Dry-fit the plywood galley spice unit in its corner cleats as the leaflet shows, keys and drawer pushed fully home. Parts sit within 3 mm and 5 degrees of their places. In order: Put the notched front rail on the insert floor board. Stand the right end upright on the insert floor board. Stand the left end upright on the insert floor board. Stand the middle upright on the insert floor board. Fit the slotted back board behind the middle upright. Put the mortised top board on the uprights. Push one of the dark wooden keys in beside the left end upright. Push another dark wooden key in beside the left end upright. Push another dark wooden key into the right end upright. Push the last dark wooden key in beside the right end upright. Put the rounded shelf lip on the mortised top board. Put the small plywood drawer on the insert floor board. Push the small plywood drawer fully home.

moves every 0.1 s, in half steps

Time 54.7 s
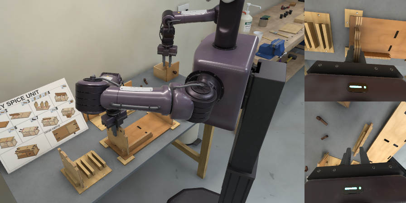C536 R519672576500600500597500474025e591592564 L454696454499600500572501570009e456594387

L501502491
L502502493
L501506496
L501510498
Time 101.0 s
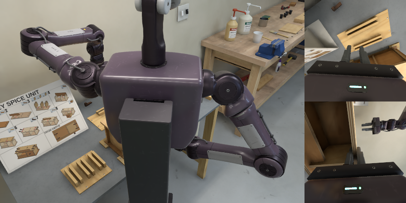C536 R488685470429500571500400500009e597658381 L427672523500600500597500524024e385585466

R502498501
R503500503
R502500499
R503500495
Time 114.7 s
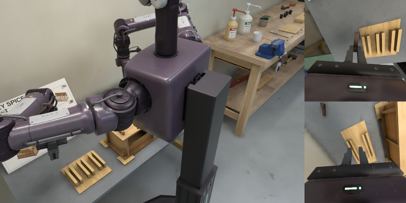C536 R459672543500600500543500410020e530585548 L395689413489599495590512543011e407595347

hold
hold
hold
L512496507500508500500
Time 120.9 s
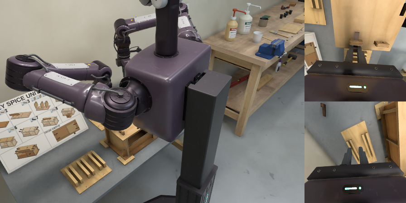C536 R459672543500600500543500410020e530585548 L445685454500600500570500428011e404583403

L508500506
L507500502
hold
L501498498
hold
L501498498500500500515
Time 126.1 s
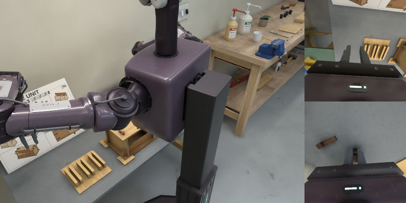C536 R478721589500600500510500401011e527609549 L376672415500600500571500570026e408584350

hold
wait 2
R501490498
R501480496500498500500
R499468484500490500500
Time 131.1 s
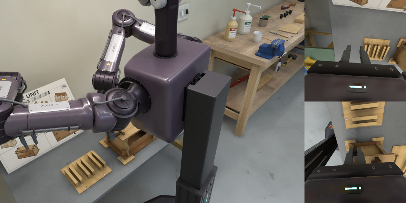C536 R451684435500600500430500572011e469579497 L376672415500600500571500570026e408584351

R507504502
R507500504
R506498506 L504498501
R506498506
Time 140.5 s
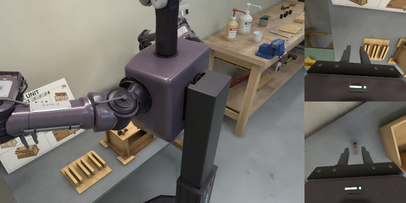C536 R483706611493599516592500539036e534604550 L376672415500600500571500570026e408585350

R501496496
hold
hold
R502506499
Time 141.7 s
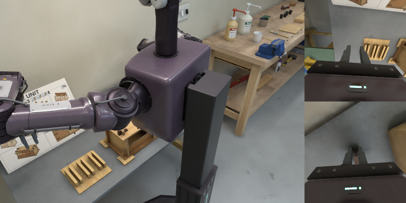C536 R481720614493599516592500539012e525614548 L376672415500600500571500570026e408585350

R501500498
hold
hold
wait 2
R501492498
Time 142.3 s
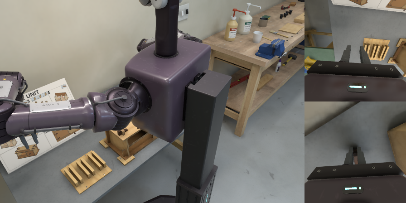C536 R481720614493599516592500539011e524614548 L376672415500600500571500570026e408585350

R503484495
R505470494
R509456489
R519444480e540456507
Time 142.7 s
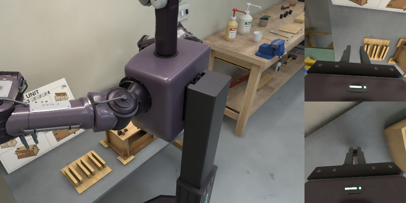C536 R483713612493598516592500539011e529610549 L376672415500600500571500570026e408585350

R525434473
R524424476
R516418483
R506422492
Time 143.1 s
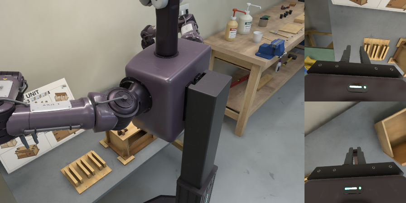C536 R487696608493598516592500539011e542600550 L376672415500600500571500570026e408585350

R501430498
R499448498
R501468498
R501484498
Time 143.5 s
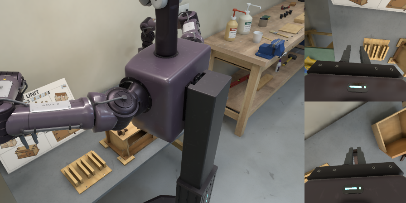C536 R487686608493598516592500539011e545596550 L376672415500600500571500570026e408585351

hold
hold
hold
B498498500
B491490499
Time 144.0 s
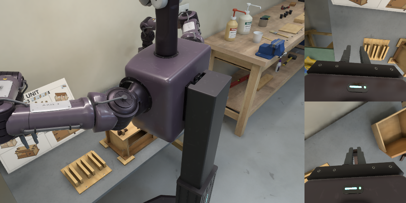C536 R487686608494599516592500539011e545596550 L376672415500600500572500570026e408585351

B482479499
B474470498
B468463498
B463457497
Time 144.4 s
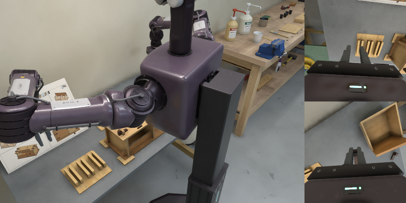C536 R504686612494598516593500538011e563596553 L392672420500600500572500570026e424585355

B461455497
B462456497
B465460498
B470465498
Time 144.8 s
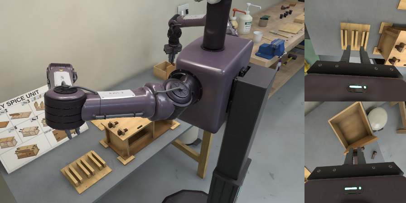C536 R528686619493598516593500537011e588596560 L415672427500600500572500569026e448585363

B477473498
B486483499
hold
hold
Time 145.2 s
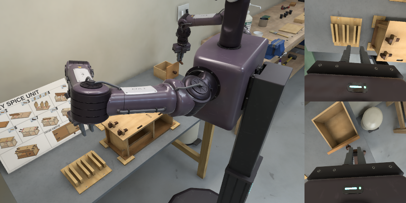C536 R543686622493598516593501537011e598596562 L429671431500600500573500569026e458585366

hold
hold
hold
hold
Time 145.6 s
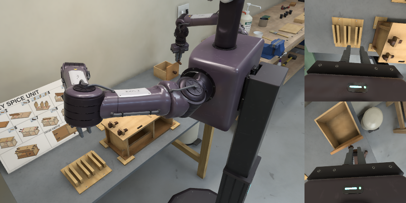C536 R540686622494599516593499537011e598596562 L426673430500600500573500569026e458585365

hold
hold
hold
hold
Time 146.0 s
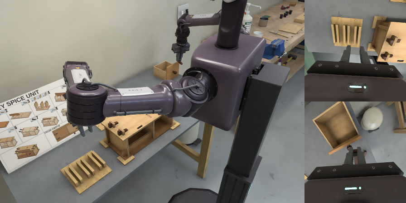C536 R541686622494599516593500537011e598596562 L427672431500600500573500569026e458585366

R497496484500504500500
R496494468500510500500
R489490443500518500500
R480488420500526500500
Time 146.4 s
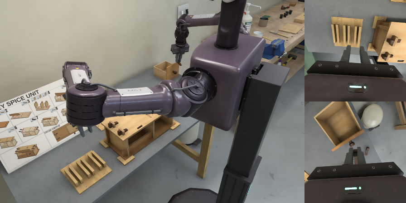C536 R539686615495599516596500530011e601596562 L427672431500600500573500569026e458585365

R476486409500530500500
R474486403500532500500
R474488401500532500500
R474490401498532501500e476490503
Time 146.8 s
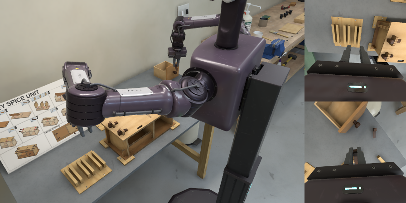C536 R534683594499598518600500506011e603596562 L427672431500600500573500569026e458585366

R474488403498534501500e468486504
R476486403499534498500e461478504
R476488403499532498500e453468502
R474488401498534501500e443462499
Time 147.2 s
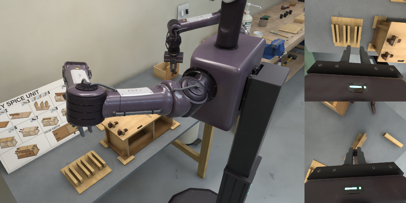C536 R528680573504598518598500481011e596591562 L427672431500600500573500569026e458585366

R474488401498534501500e436460495
R474486403500532500500e430456490
R474486403500532500500e426454485
R476488403498534501500e425456479
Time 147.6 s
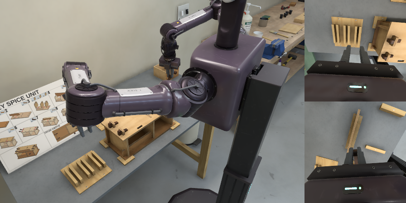C536 R522678551508598516590500457011e582581560 L427672431500600500573500569026e458585366

R476488403498534501500e422458472
R474488403498534501500e426466470
R476492409498532501500e427474466
R482500420500526500500e437484471
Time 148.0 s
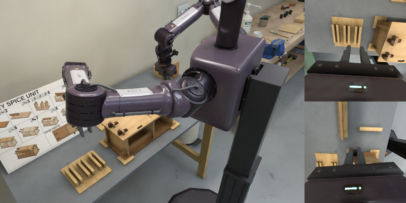C536 R516676530511598514576500435011e566573553 L427672430500600500573500569026e458585366

R490516447498518501500e452504481
R496530474498510501500
R500530494
R502522501
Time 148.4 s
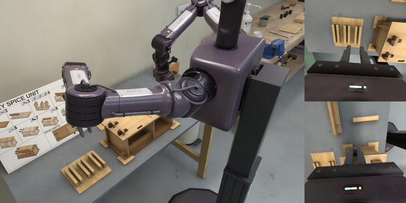C536 R514681522513598512570500429011e558575551 L427672430500600500573500569026e458585366

R502510501
hold
hold
hold
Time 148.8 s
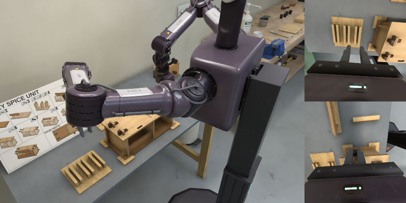C536 R514682522512599512570500429011e558576551 L427672430500600500573500569026e458585365

hold
hold
R505500503
R506500505
hold
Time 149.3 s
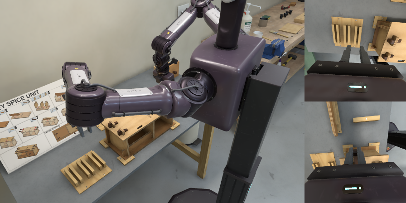C536 R515682523512599512570500429011e558576551 L427672430500600500573500569026e458585366

hold
hold
R502502499
R504506499
R503510497
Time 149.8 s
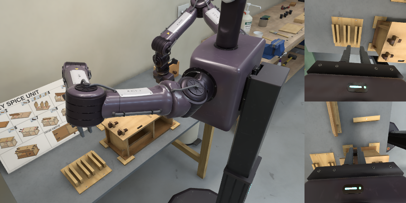C536 R515683523512598512570500429011e558576551 L427672430500600500573500569026e458585366

R503510497
R501506498
R499500496
R499498496
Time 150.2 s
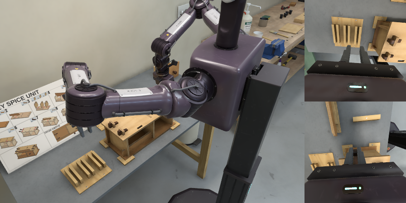C536 R514685522512599512570500429011e556577551 L427672430500600500573500569026e458585366

hold
R502500499
R501500502
hold
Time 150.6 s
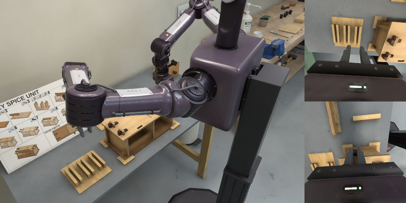C536 R514685522512599512570500429011e556577550 L427672430500600500573500569026e458585365

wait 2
R502498499
R503498497
R505500496
R503500497
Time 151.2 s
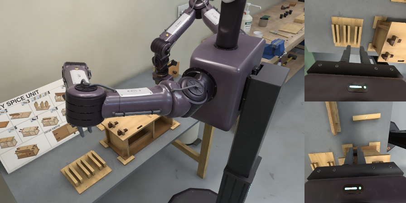C536 R514685521512599512570500429011e556577550 L427672430500600500573500569026e458585366

hold
R500498500
hold
R498500499
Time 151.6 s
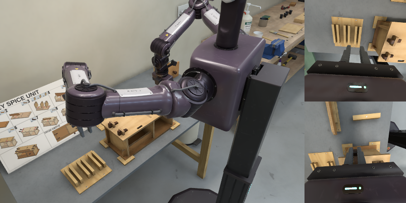C536 R513684521512599512570500429011e556577550 L427672430500600500573500569026e458585366

R496500495
R494498494
R493498492
R493500492
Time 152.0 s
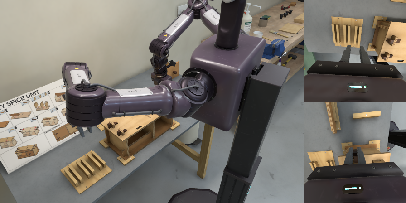C536 R512684519513598512570500429011e554578549 L427672430500600500573500569026e458585366

R494500494
R494498494
R494498494
R496498493
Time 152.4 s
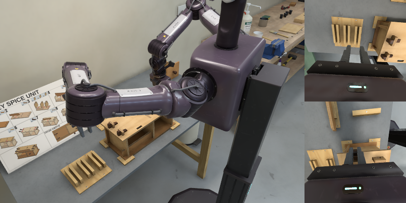C536 R510684518512598512570500429011e552578548 L427672430500600500573500569026e458585366

R494500494
R494500494
R496500493
R495498491
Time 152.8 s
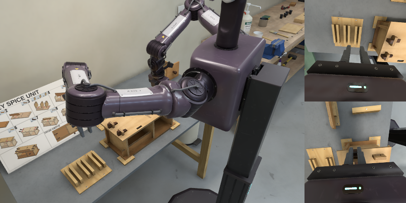C536 R508685516512598512570500429011e550578547 L427672430500600500573500569026e458585366

R496498495
hold
hold
R502500499
R499500498
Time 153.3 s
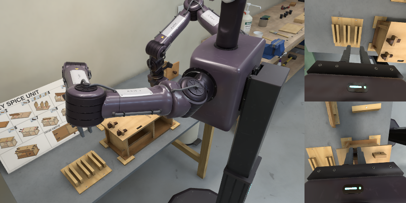C536 R507685515512599512570500429011e549578546 L427672430500600500573500569026e458585366

R499500496
R499500496
hold
hold
R502500499500500500515
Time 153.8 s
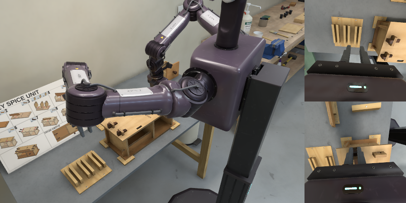C536 R507685515512598512570500429011e548579546 L427672430500600500573500569026e458585366

hold
hold
R502498499
R502498499
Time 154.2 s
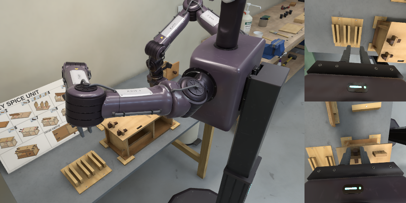C536 R507685515513598512570500429026e548579546 L427672430500600500573500569026e458585366

hold
hold
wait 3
R502488499e498488494
R499474498500500500510
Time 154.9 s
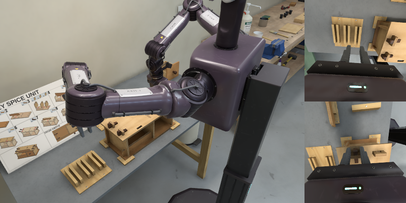C536 R507684515513598512570500429026e548577545 L427672430500600500573500569026e458585365

R500462500
R505460511500496500500
R519480536499490502500
R536504562497484503500
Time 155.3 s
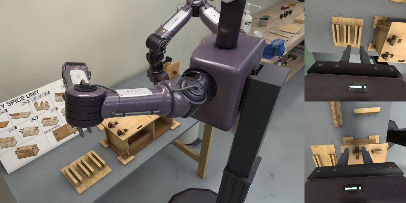C536 R507677518511599512573500432036e553573547 L427672430500600500573500569026e458584366

R546520580496480501500
R548524588497476503500e571508533
R548526590497476503500e576508529
R550524587497476503500e581526532
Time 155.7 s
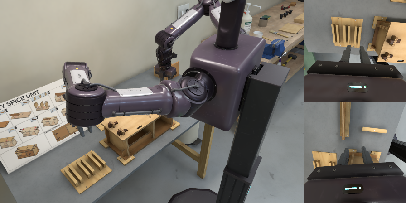C536 R517682537508599511584499445036e570575555 L427672431500600500573500569026e458585366

R549524585497476503500e583544531
R550528587497476503500e583550525
R548528590497476503500e581552517
R548526588496476501500e572558511
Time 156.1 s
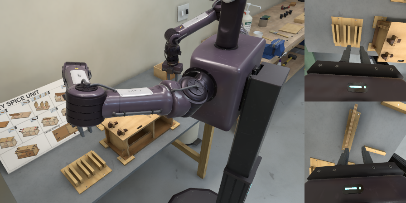C536 R528688557504600509592500461036e590586561 L427672430500600500573500569026e458585365

R550524587498476501500e562548504
R550526587498476501500e552534499
R547524586496476501500e543532497
R547524586496476501500e530524497
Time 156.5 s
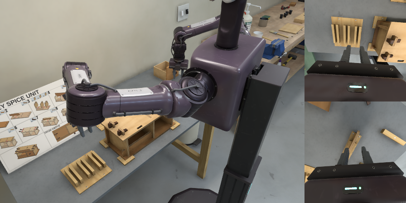C536 R538694577502600506598499479036e604595561 L427672431500600500573500569026e458585366

R549526585496476501500e520522498
R549526585496476501500e508518500
R548524588498476501500e492514502
R547524586498478501500e480514504
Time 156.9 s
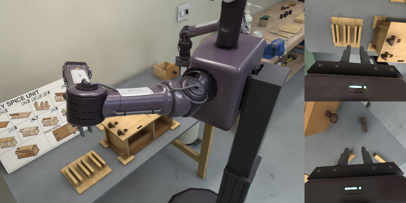C536 R549700597501600503600499497036e607599561 L427672431500600500573500569026e458585366

R542522577496478501500e473514506
R538518568498480501500e468516506
R527512548500486500500e473514506
R519508528500492500500e479514506
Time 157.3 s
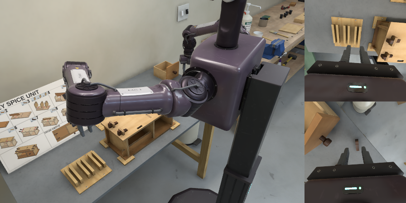C536 R557705612500600500599500511036e602602562 L427672431500600500573500569026e458584366

hold
R502498499
hold
hold
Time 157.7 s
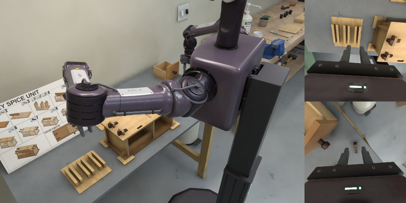C536 R558706614500600500599500513036e601603562 L427672431500600500573500569026e458585365

R501498498
hold
R501496496
R500496494
hold
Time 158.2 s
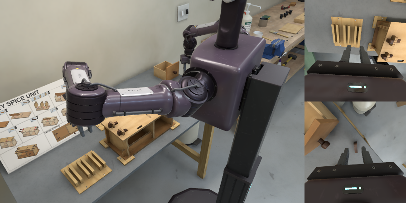C536 R558705613500600500599500513036e602603562 L427672431500600500573500569026e458585366

hold
hold
R501506498
R501518498
R501536498
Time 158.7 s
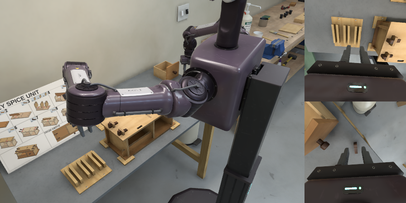C536 R558708613500600500599500512036e601604562 L427672431500600500573500569026e458585366

R499548498
R501548498
R501542496500498500464
R501528496
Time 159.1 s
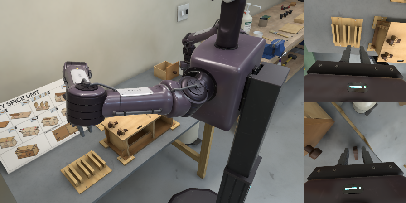C536 R558718613500600500599500513036e596609562 L427672431500600500573500569026e458585366

R501514498
R503504497
R501500498
hold
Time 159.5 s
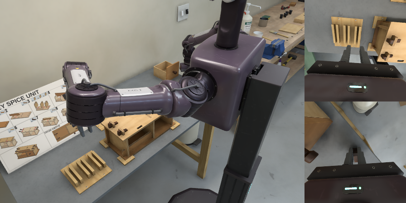C536 R558721613500600500599500513011e596610562 L427672431500600500573500569026e458585365

hold
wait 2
R501490498
R501480496
R497468484500504500500
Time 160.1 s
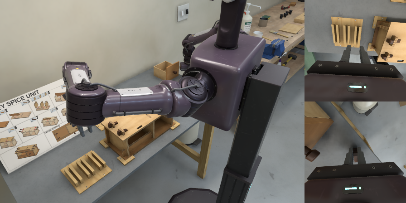C536 R558719613500600500599500513011e597609562 L427672431500600500573500569026e458585366

R493458469500508500500
R485450446500512500500
R479450425500518500500
R475452413500522500500
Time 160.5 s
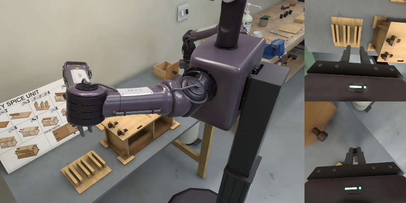C536 R554709602500600500600500504011e606604561 L427672431500600500573500569026e458585365

R474456408498522501500e525484494 Le497500505
R471460406498522499500
R471464406498524499500
R473466406500524500500
